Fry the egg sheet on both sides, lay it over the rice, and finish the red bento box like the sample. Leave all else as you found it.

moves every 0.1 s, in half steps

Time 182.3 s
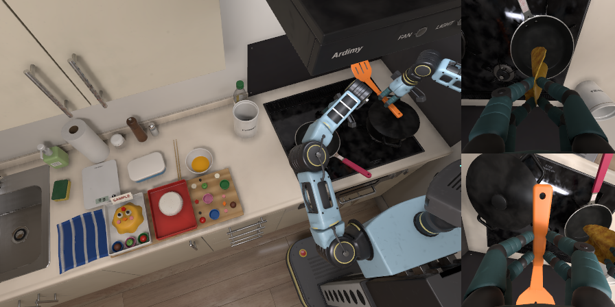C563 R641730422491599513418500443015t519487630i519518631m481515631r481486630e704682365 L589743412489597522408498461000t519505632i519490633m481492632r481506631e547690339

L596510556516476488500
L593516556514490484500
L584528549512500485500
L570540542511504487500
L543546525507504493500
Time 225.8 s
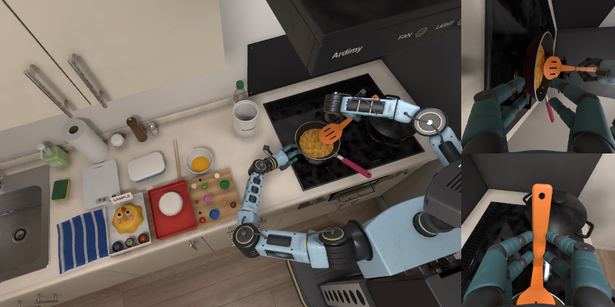C563 R622752425572562530541495409015t518487630i519518631m481515631r481486631e646695371 L554780389579534550529406519039t519527631i519472631m481472631r481527631e500742288

hold
hold
hold
hold
hold
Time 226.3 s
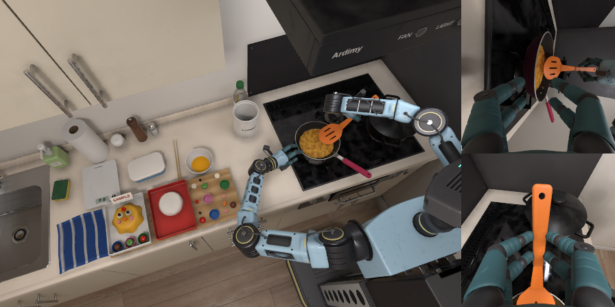C563 R622752425572562530541495409015t518487630i519518631m481515631r481486631e646695371 L554780389579534550529406519039t519527631i519472631m481472631r481527631e500742288

hold
hold
hold
hold
hold
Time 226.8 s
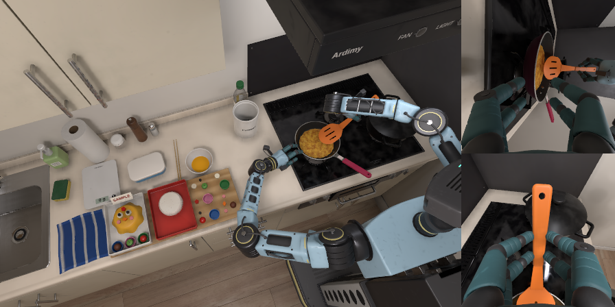C563 R622752425572562530541495409015t518487630i519518631m481515631r481486631e646695371 L554780389579534550529406519039t519527631i519472631m481472631r481527631e500742288

hold
hold
hold
hold
hold
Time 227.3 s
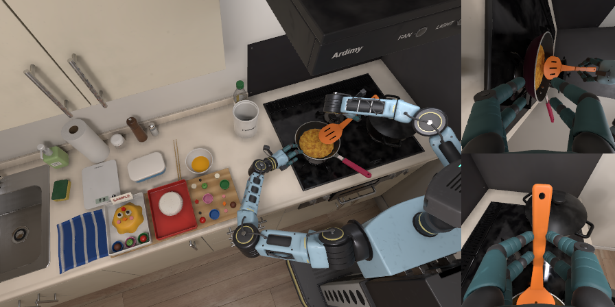C563 R622752425572562530541495409015t518487630i519518631m481515631r481486631e646695371 L554780389579534550529406519039t519527631i519472631m481472631r481527631e500742288

hold
hold
hold
hold
hold
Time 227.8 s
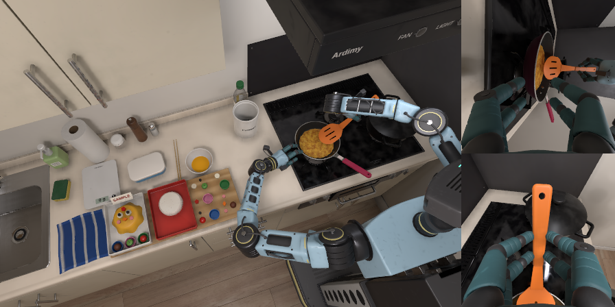C563 R622752425572562530541495409015t518487630i519518631m481515631r481486631e646695371 L554780389579534550529406519039t519527631i519472631m481472631r481527631e500742288

hold
hold
hold
hold
hold
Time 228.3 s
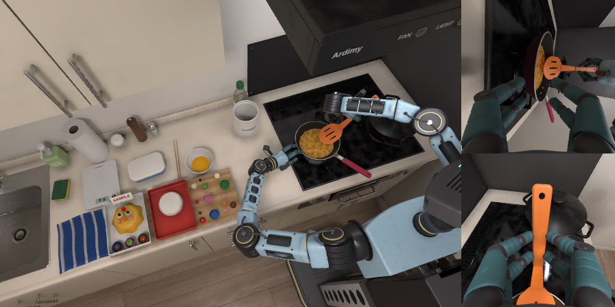C563 R622752425572562530541495409015t518487630i519518631m481515631r481486631e646695371 L554780389579534550529406519039t519527631i519472631m481472631r481527631e500742288

hold
hold
hold
hold
hold
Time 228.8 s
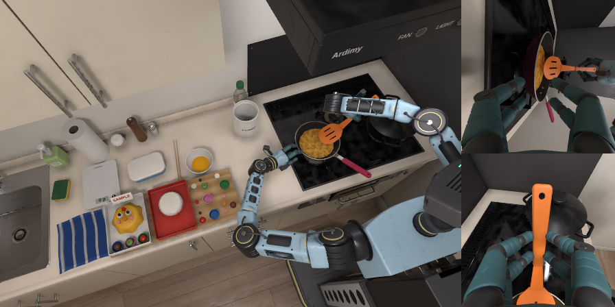C563 R622752425572562530541495409015t518487630i519518631m481515631r481486631e646695371 L554780389579534550529406519039t519527631i519472631m481472631r481527631e500742288

hold
hold
hold
hold
hold
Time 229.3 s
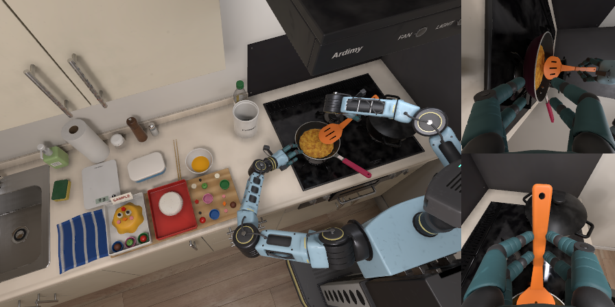C563 R622752425572562530541495409015t518487630i519518631m481515631r481486631e646695371 L554780389579534550529406519039t519527631i519472631m481472631r481527631e500742288

hold
hold
hold
hold
hold
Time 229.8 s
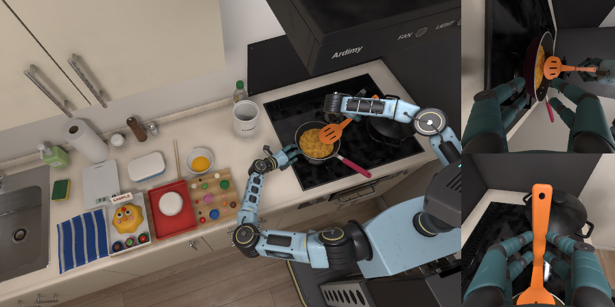C563 R622752425572562530541495409015t518487630i519518631m481515631r481486631e646695371 L554780389579534550529406519039t519527631i519472631m481472631r481527631e500742288

hold
hold
hold
hold
hold
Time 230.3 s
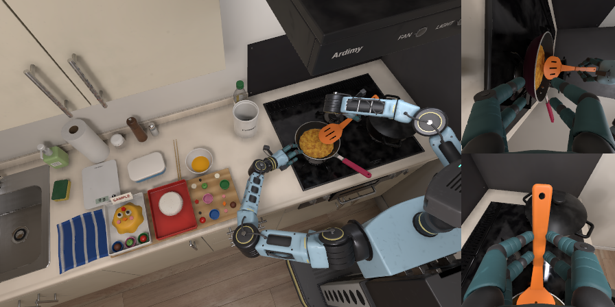C563 R622752425572562530541495409015t518487630i519518631m481515631r481486631e646695371 L554780389579534550529406519039t519527631i519472631m481472631r481527631e500742288

hold
hold
hold
hold
hold
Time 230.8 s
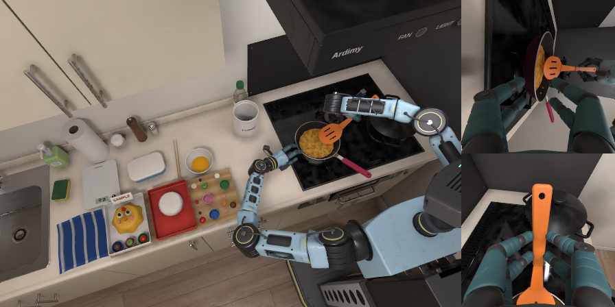C563 R622752425572562530541495409015t518487630i519518631m481515631r481486631e646695371 L554780389579534550529406519039t519527631i519472631m481472631r481527631e500742288

hold
hold
hold
hold
hold
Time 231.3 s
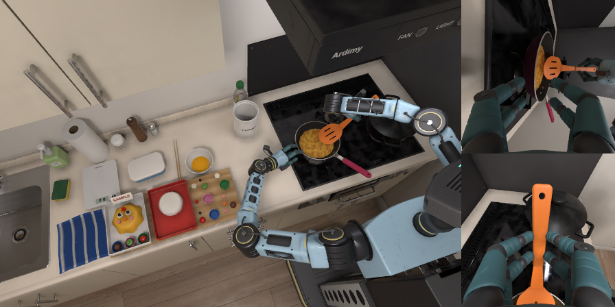C563 R622752425572562530541495409015t518487630i519518631m481515631r481486631e646695371 L554780389579534550529406519039t519527631i519472631m481472631r481527631e500742288

hold
hold
hold
hold
hold
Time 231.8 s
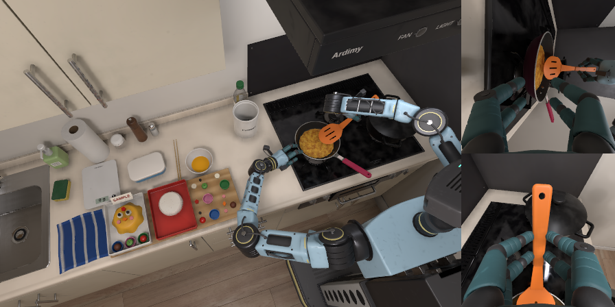C563 R622752425572562530541495409015t518487630i519518631m481515631r481486631e646695371 L554780389579534550529406519039t519527631i519472631m481472631r481527631e500742288

hold
hold
hold
hold
hold
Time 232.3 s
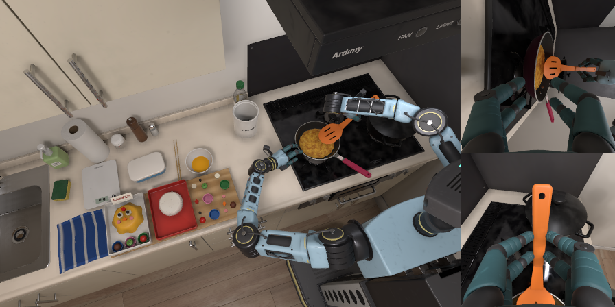C563 R622752425572562530541495409015t518487630i519518631m481515631r481486631e646695371 L554780389579534550529406519039t519527631i519472631m481472631r481527631e500742288

hold
hold
hold
hold
hold
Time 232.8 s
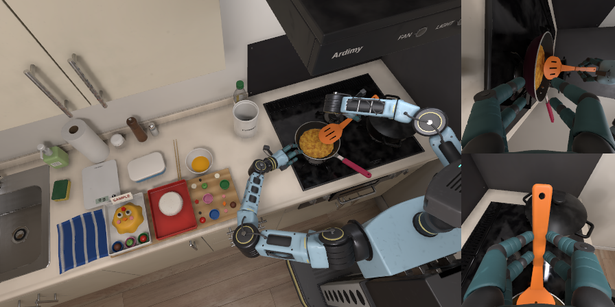C563 R622752425572562530541495409015t518487630i519518631m481515631r481486631e646695371 L554780389579534550529406519039t519527631i519472631m481472631r481527631e500742288

hold
hold
hold
hold
hold
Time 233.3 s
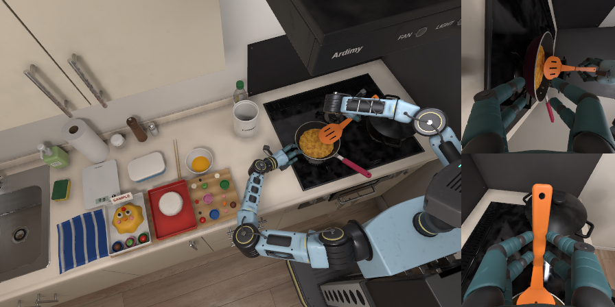C563 R622752425572562530541495409015t518487630i519518631m481515631r481486631e646695371 L554780389579534550529406519039t519527631i519472631m481472631r481527631e500742288

hold
hold
hold
hold
hold
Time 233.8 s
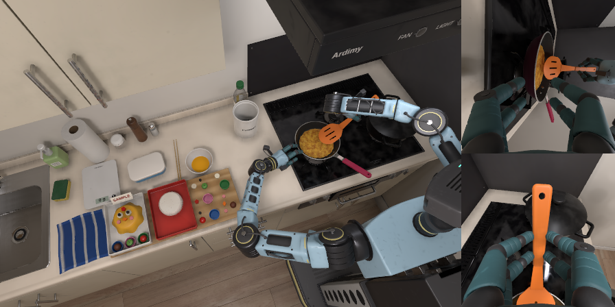C563 R622752425572562530541495409015t518487630i519518631m481515631r481486631e646695371 L554780389579534550529406519039t519527631i519472631m481472631r481527631e500742288

hold
hold
hold
hold
hold
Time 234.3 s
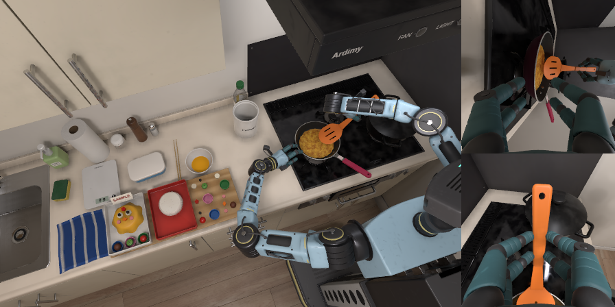C563 R622752425572562530541495409015t518487630i519518631m481515631r481486631e646695371 L554780389579534550529406519039t519527631i519472631m481472631r481527631e500742288

hold
hold
hold
hold
hold
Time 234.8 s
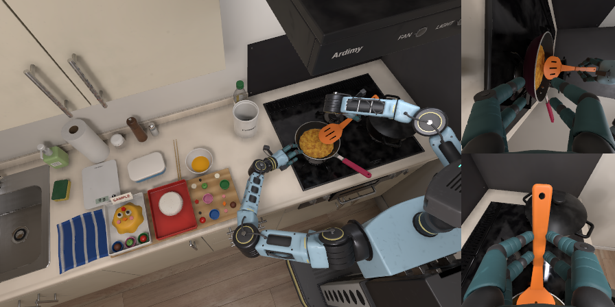C563 R622752425572562530541495409015t518487630i519518631m481515631r481486631e646695371 L554780389579534550529406519039t519527631i519472631m481472631r481527631e500742288

hold
hold
hold
hold
hold
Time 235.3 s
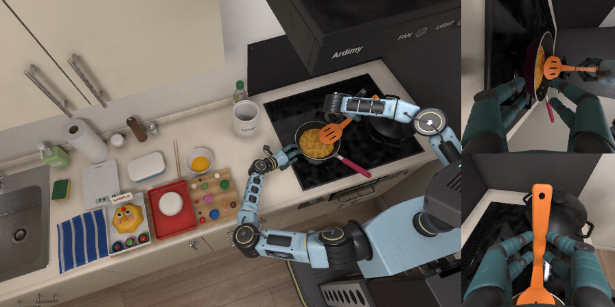C563 R622752425572562530541495409015t518487630i519518631m481515631r481486631e646695371 L554780389579534550529406519039t519527631i519472631m481472631r481527631e500742288

hold
hold
hold
hold
hold
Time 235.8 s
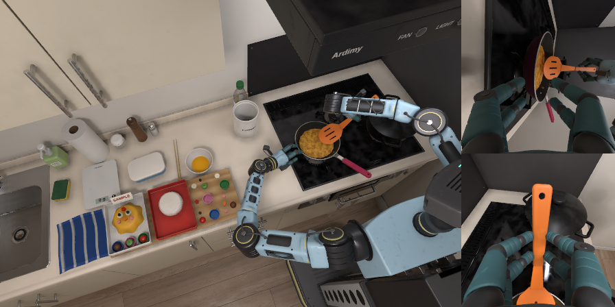C563 R622752425572562530541495409015t518487630i519518631m481515631r481486631e646695371 L554780389579534550529406519039t519527631i519472631m481472631r481527631e500742288

hold
hold
hold
hold
hold
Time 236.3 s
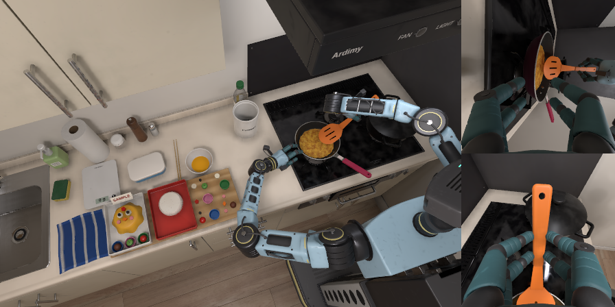C563 R622752425572562530541495409015t518487630i519518631m481515631r481486631e646695371 L554780389579534550529406519039t519527631i519472631m481472631r481527631e500742288

hold
hold
hold
hold
hold
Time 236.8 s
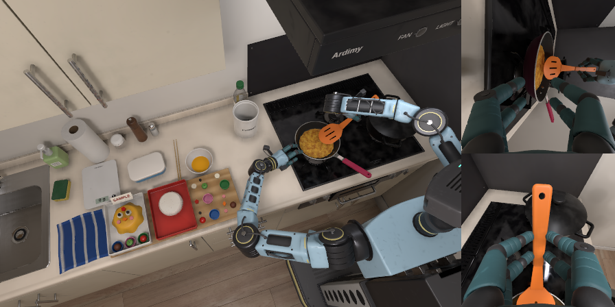C563 R622752425572562530541495409015t518487630i519518631m481515631r481486631e646695371 L554780389579534550529406519039t519527631i519472631m481472631r481527631e500742288

hold
hold
hold
hold
hold
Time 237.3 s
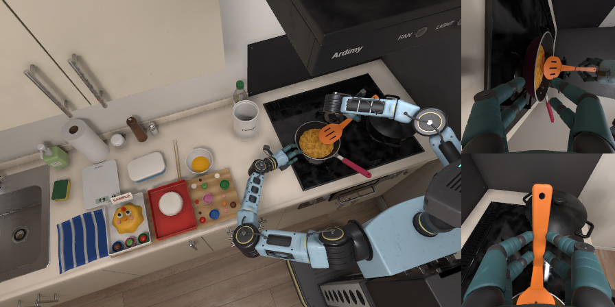C563 R622752425572562530541495409015t518487630i519518631m481515631r481486631e646695371 L554780389579534550529406519039t519527631i519472631m481472631r481527631e500742288

hold
hold
hold
hold
hold
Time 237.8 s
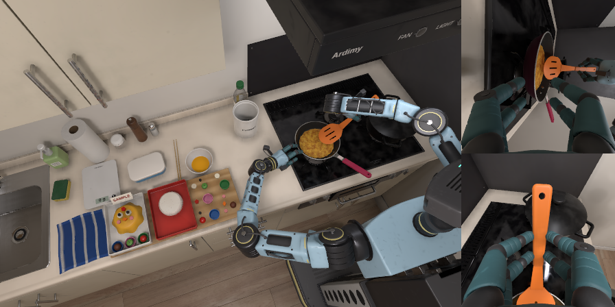C563 R622752425572562530541495409015t518487630i519518631m481515631r481486631e646695371 L554780389579534550529406519039t519527631i519472631m481472631r481527631e500742288

hold
hold
hold
hold
hold
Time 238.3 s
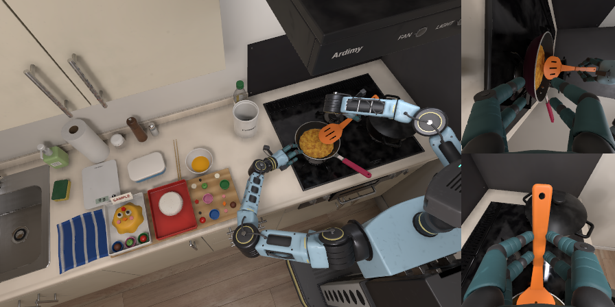C563 R622752425572562530541495409015t518487630i519518631m481515631r481486631e646695371 L554780389579534550529406519039t519527631i519472631m481472631r481527631e500742288

hold
hold
hold
hold
hold
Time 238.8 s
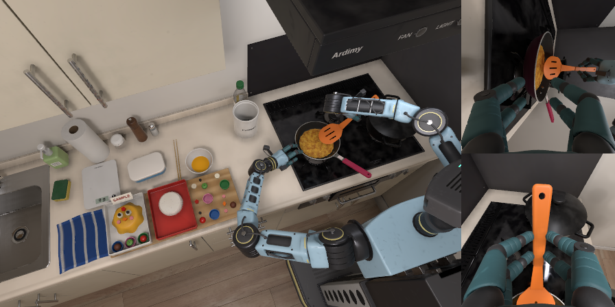C563 R622752425572562530541495409015t518487630i519518631m481515631r481486631e646695371 L554780389579534550529406519039t519527631i519472631m481472631r481527631e500742288

hold
hold
hold
hold
hold
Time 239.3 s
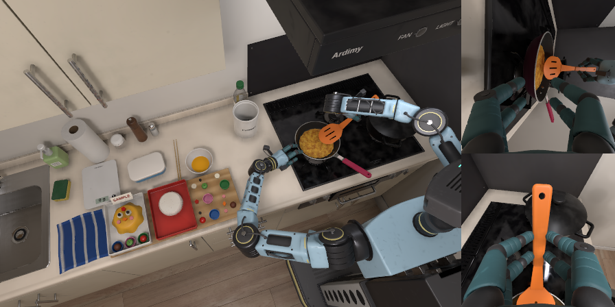C563 R622752425572562530541495409015t518487630i519518631m481515631r481486631e646695371 L554780389579534550529406519039t519527631i519472631m481472631r481527631e500742288

hold
hold
hold
hold
hold
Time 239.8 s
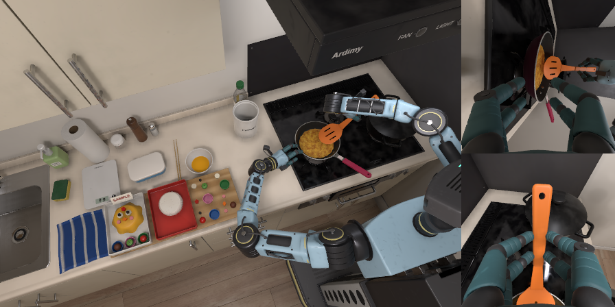C563 R622752425572562530541495409015t518487630i519518631m481515631r481486631e646695371 L554780389579534550529406519039t519527631i519472631m481472631r481527631e500742288

hold
hold
hold
hold
hold
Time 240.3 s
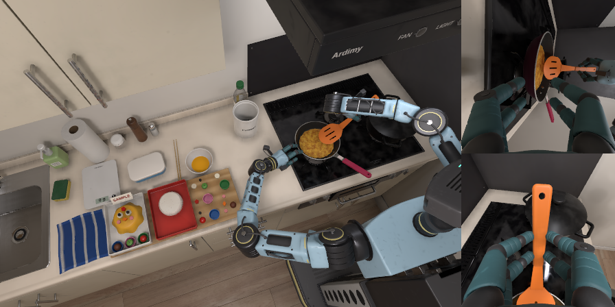C563 R622752425572562530541495409015t518487630i519518631m481515631r481486631e646695371 L554780389579534550529406519039t519527631i519472631m481472631r481527631e500742288

hold
hold
hold
hold
hold
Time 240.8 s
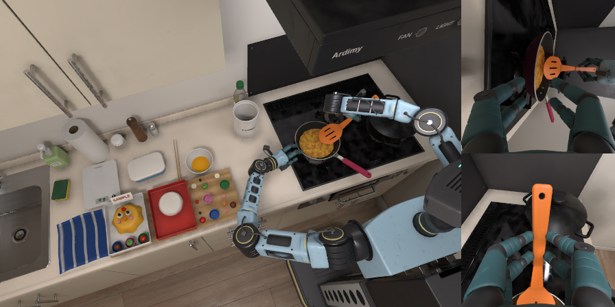C563 R622752425572562530541495409015t518487630i519518631m481515631r481486631e646695371 L554780389579534550529406519039t519527631i519472631m481472631r481527631e500742288

hold
hold
hold
hold
hold
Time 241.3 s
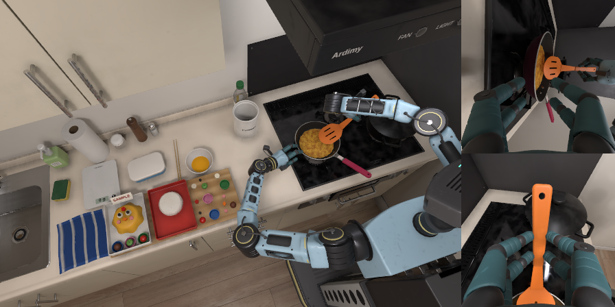C563 R622752425572562530541495409015t518487630i519518631m481515631r481486631e646695371 L554780389579534550529406519039t519527631i519472631m481472631r481527631e500742288

hold
hold
hold
hold
hold
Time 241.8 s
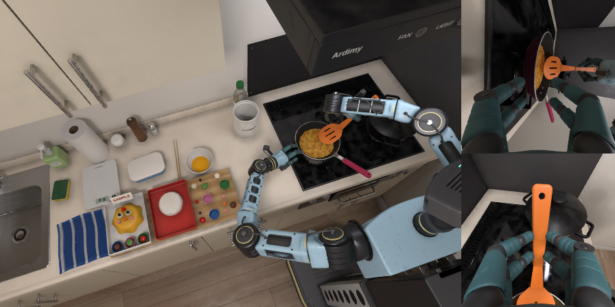C563 R622752425572562530541495409015t518487630i519518631m481515631r481486631e646695371 L554780389579534550529406519039t519527631i519472631m481472631r481527631e500742288

hold
hold
hold
hold
hold
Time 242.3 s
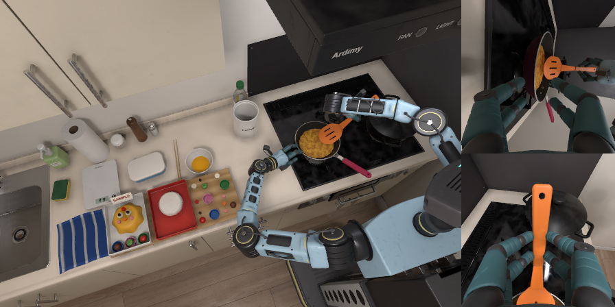C563 R622752425572562530541495409015t518487630i519518631m481515631r481486631e646695371 L554780389579534550529406519039t519527631i519472631m481472631r481527631e500742288

hold
hold
hold
hold
hold
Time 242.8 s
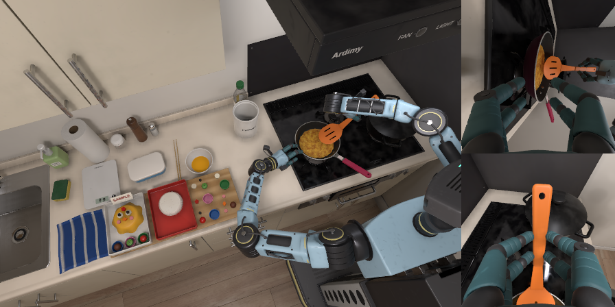C563 R622752425572562530541495409015t518487630i519518631m481515631r481486631e646695371 L554780389579534550529406519039t519527631i519472631m481472631r481527631e500742288

hold
hold
hold
hold
hold
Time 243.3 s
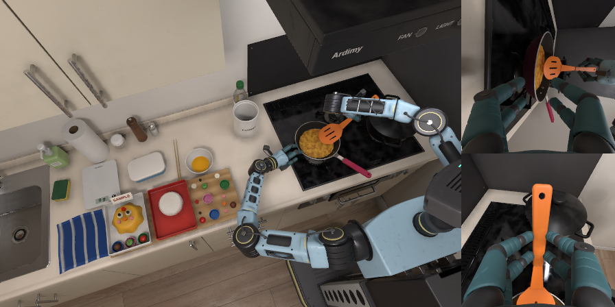C563 R622752425572562530541495409015t518487630i519518631m481515631r481486631e646695371 L554780389579534550529406519039t519527631i519472631m481472631r481527631e500742288

hold
hold
hold
hold
hold
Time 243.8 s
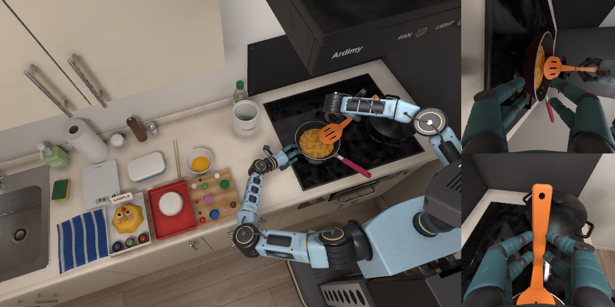C563 R622752425572562530541495409015t518487630i519518631m481515631r481486631e646695371 L554780389579534550529406519039t519527631i519472631m481472631r481527631e500742288

hold
hold
hold
hold
hold
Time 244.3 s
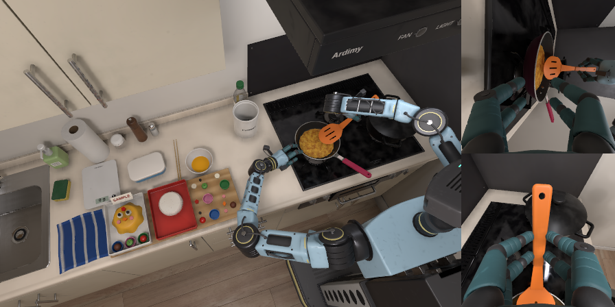C563 R622752425572562530541495409015t518487630i519518631m481515631r481486631e646695371 L554780389579534550529406519039t519527631i519472631m481472631r481527631e500742288

hold
hold
hold
hold
hold
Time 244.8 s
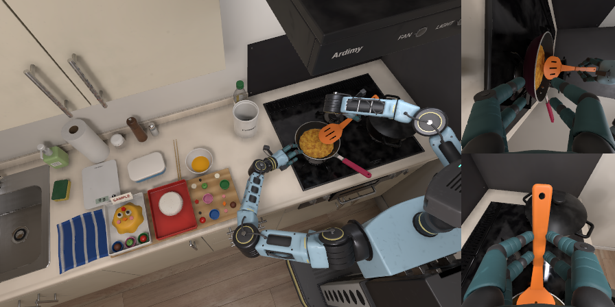C563 R622752425572562530541495409015t518487630i519518631m481515631r481486631e646695371 L554780389579534550529406519039t519527631i519472631m481472631r481527631e500742288

hold
hold
hold
hold
hold
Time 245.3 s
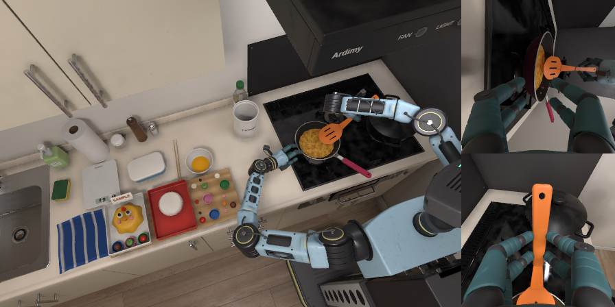C563 R622752425572562530541495409015t518487630i519518631m481515631r481486631e646695371 L554780389579534550529406519039t519527631i519472631m481472631r481527631e500742288

hold
hold
hold
hold
hold
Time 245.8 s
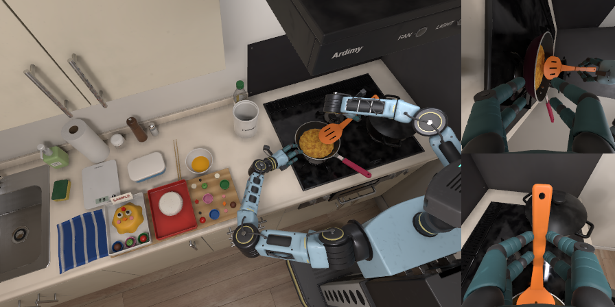C563 R622752425572562530541495409015t518487630i519518631m481515631r481486631e646695371 L554780389579534550529406519039t519527631i519472631m481472631r481527631e500742288

hold
hold
hold
hold
hold
